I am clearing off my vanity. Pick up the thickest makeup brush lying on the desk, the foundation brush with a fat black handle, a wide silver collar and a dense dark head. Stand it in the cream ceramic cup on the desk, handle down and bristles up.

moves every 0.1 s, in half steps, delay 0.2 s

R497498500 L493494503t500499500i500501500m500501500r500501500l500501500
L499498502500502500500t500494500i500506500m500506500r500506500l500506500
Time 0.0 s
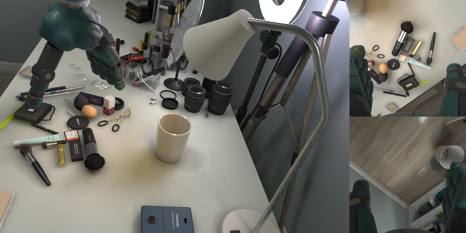C536 R392591191499600500564501577156t500404681i543593684m514593684r486593684l457593684e325552232 L453594387499600501436500423157t500597680i543407683m514407683r486407683l457407683e404517452

R497496500 L503506500500506500500t500488500i500512500m500512500r500512500l500512500
L506514495498508499500t500489500i500512500m500512500r500512500l500512500
L511520491500512497500t500490500i500511500m500511500r500511500l500511500
L512524489501514498500t500490499i500511500m500511500r500511500l500511500
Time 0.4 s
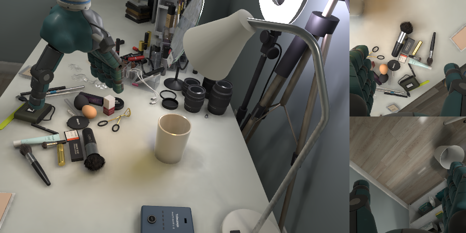C536 R392591191499600500564501577156t500404681i543593684m514593684r486593684l457593684e325552232 L454595386499600500434499425148t500589681i543416684m514416684r486416684l457416684e404521451

L514526488500514500500t500490500i500511500m500511500r500511500l500511500
L512526489500514500500t500490500i500511500m500511500r500511500l500511500
L512528489501514498500t500490500i500511500m500511500r500511500l500511500
L512528489501514498500t500490500i500511500m500511500r500511500l500511500
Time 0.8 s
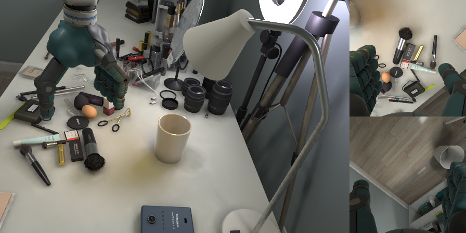C536 R392591191499600500564501577156t500404681i543593684m514593684r486593684l457593684e325552232 L458601384499600500427499432123t500577681i543429684m514429684r486429684l457429684e405535447

L512528489500512497500t500490500i500511500m500511500r500511500l500511500
L513530492500512497500t500490500i500511500m500511500r500511500l500511500
L511530491500514497500t500490500i500511500m500511500r500511500l500511500
L511530491500514500500t500490500i500511500m500511500r500511500l500511500
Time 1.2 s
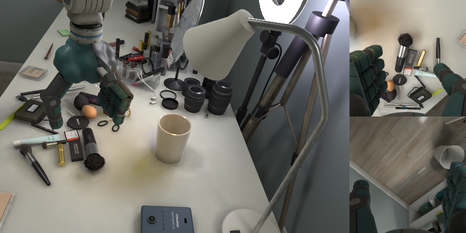C536 R392591191499600500564501577156t500404681i543593684m514593684r486593684l457593684e325552232 L461608381499600500420500440099t500567681i543442684m514442684r486442684l457442684e405547441

L511530491500514500500t500490500i500511500m500511500r500511500l500511500
L507528493501512498500t500490500i500505500m500505500r500505500l500505500
L503526495500510497500t500489500i500505500m500505500r500505500l500505500
L502518497500510497500t500489499
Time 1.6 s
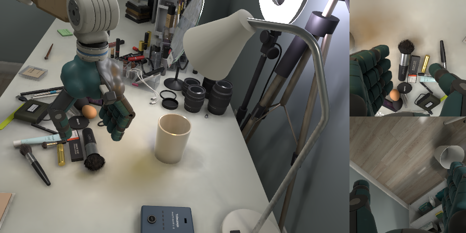C536 R392591191499600500564501577156t500404681i543593684m514593684r486593684l457593684e325552232 L465616379499600500414499449076t500557681i543455684m514455684r486455684l457455684e404556435

L501512498t500498499i500503499m500503499r500503499l500503499
L501504498501504498500t500490498i500506499m500506499r500506499l500506499
L498500499t500496500i500501500m500501500r500501500l500501500
Lt500493499i500502500m500502500r500502500l500502500
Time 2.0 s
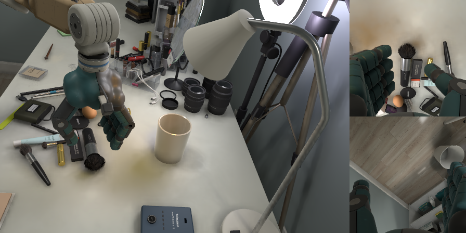C536 R392591191499600500564501577156t500404681i543593684m514593684r486593684l457593684e325552232 L466620379500600500411500454064t500548680i543459684m514459684r486459684l457459684e403560433

Lt500499500i500498500m500498500r500498500l500498500
hold
hold
L497494500
L496492502
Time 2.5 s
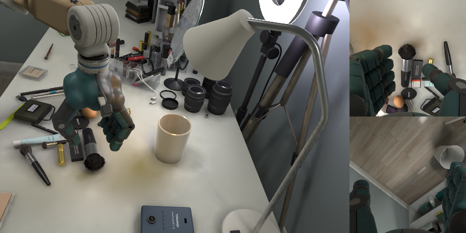C536 R392591191499600500564501577156t500404681i543593684m514593684r486593684l457593684e325552232 L466621378500600500411500454058t500543680i543459683m514459683r486459683l457459683e403561432

L494492501
hold
hold
L500514503
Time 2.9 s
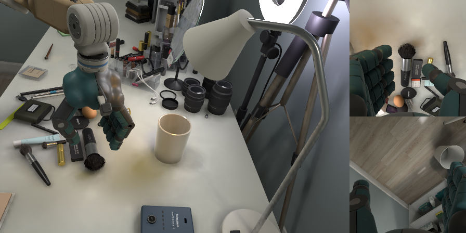C536 R392591191499600500564501577156t500404681i543593684m514593684r486593684l457593684e325552232 L465620378500600500411500454059t500544680i543459683m514459683r486459683l457459683e403561433

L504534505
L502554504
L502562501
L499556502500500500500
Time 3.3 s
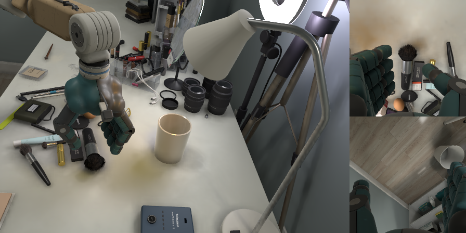C536 R392591191499600500564501577156t500404681i543593684m514593684r486593684l457593684e325552232 L466626379500600500411500454059t500544680i543459683m514459683r486459683l457459683e402563431

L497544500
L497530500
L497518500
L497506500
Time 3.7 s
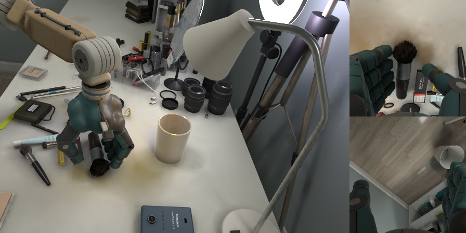C536 R392591191499600500564501577156t500404681i543593684m514593684r486593684l457593684e325552232 L467638379499600500411499454059t500544680i543459683m514459683r486459683l457459683e399570427

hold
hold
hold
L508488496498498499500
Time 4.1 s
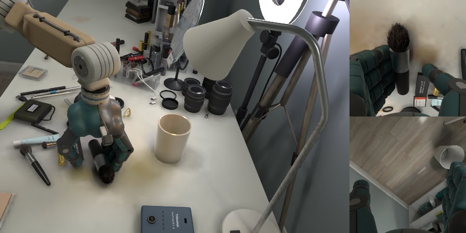C536 R392591191499600500564501577156t500404681i543593684m514593684r486593684l457593684e325552232 L467640379500600500411500454059t500544680i543459683m514459683r486459683l457459683e398571426

L518482488498494499500
L528484478500488500500
L529490469500486500500
L526496467501490498500
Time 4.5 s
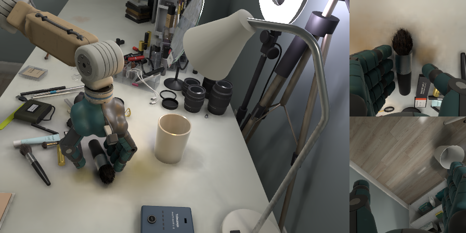C536 R392591191499600500564501577156t500404681i543593684m514593684r486593684l457593684e325552232 L470638378500600499413500452059t500544680i543459683m514459683r486459683l457459683e400571425

L518500471501494498500
L509504480
L505504489
hold
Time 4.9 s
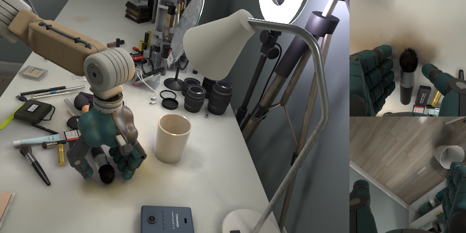C536 R392591191499600500564501577156t500404681i543593684m514593684r486593684l457593684e325552232 L475639371500600500416500445059t500544680i543459683m514459683r486459683l457459683e404572415

hold
L498496499
hold
Lt500498500i500503500m500503500r500503500l500503500
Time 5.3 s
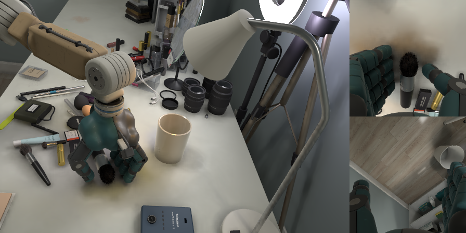C536 R392591191499600500564501577156t500404681i543593684m514593684r486593684l457593684e325552232 L476640370500600500416500446059t500544680i543459683m514459683r486459683l457459683e405572413

Lt500492500i500508500m500508500r500508500l500508500
Lt500489500i500512500m500512500r500512500l500512500
Lt500489500i500512500m500512500r500512500l500512500
Lt500499500i500501500m500501500r500501500l500501500
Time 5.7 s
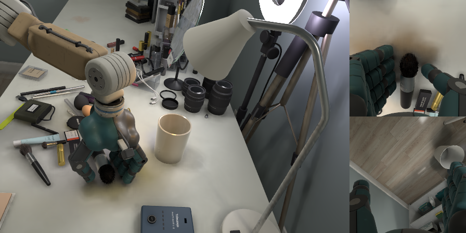C536 R392591191499600500564501577156t500404681i543593684m514593684r486593684l457593684e325552232 L476640370500600500416500446051t500540680i543464683m514464683r486464683l457464683e405572413

Lt500493499i500502500m500502500r500502500l500502500
Lt500496500i500503500m500503500r500503500l500503500
hold
Lt500500501i500500501m500500501r500500501l500500501
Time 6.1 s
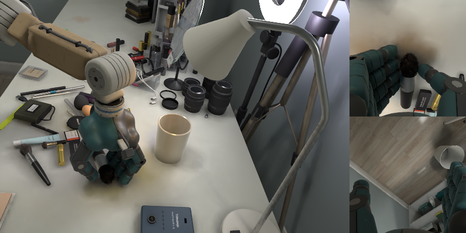C536 R392591191499600500564501577156t500404681i543593684m514593684r486593684l457593684e325552232 L476640370500600500416500446037t500533680i543470683m514470683r486470683l457470683e405572413

Lt500495498i500501499m500501499r500501499l500501499
Lt500489496i500504498m500504498r500504498l500504498
Lt500485496i500507498m500507498r500507498l500507498
L497492500t500488497
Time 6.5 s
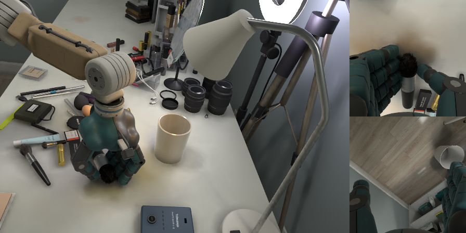C536 R392591191499600500564501577156t500404681i543593684m514593684r486593684l457593684e325552232 L476640370500600500416500446032t500530680i543473683m514473683r486473683l457473683e405572413

L499470502500498497500
L502442504499496494500i500505499
R494496501 L514416508499492487500t500490498m500505499r500505499l500505499
L530400514496488478500t500491498i500504499r500504499l500504499
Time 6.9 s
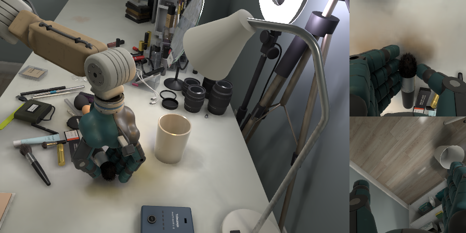C536 R392591191499600500564501577156t500404681i543593684m514593684r486593684l457593684e325552232 L477636370502600499417501445029t500529679i543474683m514474683r486474683l457474683e405572414

L542396520493482468500m500504499
L550404526493476461500t500492498
L553416525494474457500t500493498i500503499m500503499r500503499l500503499
L553426525492474455500
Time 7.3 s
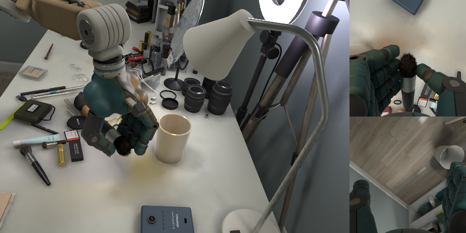C536 R391591191499600500564501577156t500404681i543593684m514593684r486593684l457593684e325552232 L484616373521598498425514436029t500529679i543474683m514474683r486474683l457474683e407562425

L549436527492474455500
L546444528493474454500t500494498
L543450526493476454500
L542456527493476454500
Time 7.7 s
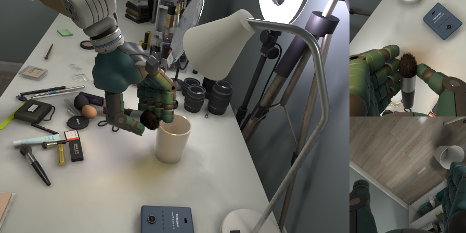C536 R391591191499600500564501577156t500404681i543593684m514593684r486593684l457593684e325552232 L497601379552586500447532422030t500529679i543474683m514474683r486474683l457474683e405553437

L540462526493474454500
L538468526493474454500t500492498
L536474525493474454500
L536480525493474454500r500504499l500504499
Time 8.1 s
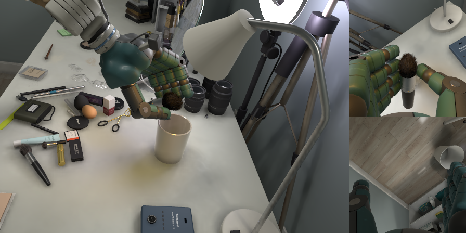C536 R391591191499600500564501577156t500404681i543593684m514593684r486593684l457593684e325552232 L507592384576564508475541413030t500529679i543474683m514474683r486474683l457474683e401555440

L532488520494476459500m500504499
L527494517497480466500
L521498512497484473500
L516500509498488482500
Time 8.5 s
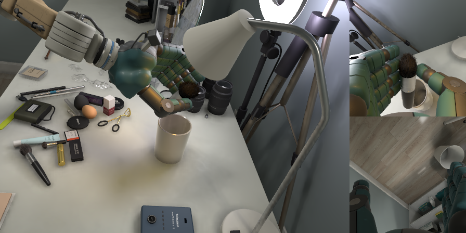C536 R392591191499600500564501577156t500404681i543593684m514593684r486593684l457593684e325552232 L515589390590539520503540409030t500529679i543474683m514474683r486474683l457474683e396567434

L507500505500494490500
hold
hold
hold
